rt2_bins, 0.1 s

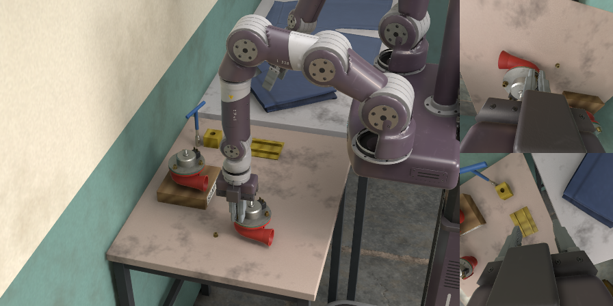R 416 -284 206, 37 -9 -93, -26 -97 -1, 66. L 393 187 82, 0 0 -100, 100 2 0, 8. Base. Camera -6 1489 1269, 25 -77 -59, -96 -28 -3

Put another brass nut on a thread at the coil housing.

0 128 128 128 128 128 128 77 129 128 127 128 128 128 255 128 128 128
